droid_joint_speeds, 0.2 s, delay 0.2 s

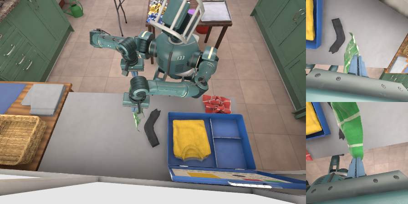R joints 127 36 -85 103 126 -107 52, 352 -128 1107, 0 1 -100, 37 -93 0, 2. L joints 110 -2 -69 47 -86 104 77, 536 -45 1107, 11 -23 -97, 37 -89 26, 2. Torso joints 279. Base. Camera 744 179 1725, -40 -22 -89, -39 92 -5

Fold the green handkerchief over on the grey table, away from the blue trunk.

[0.00, -0.01, 0.00, -0.01, 0.00, 0.00, 0.00, 0.98, 0.00, 0.01, 0.00, 0.00, 0.00, 0.00, 0.00, 1.00, 0.000, 0.070, -0.173, 0.04]
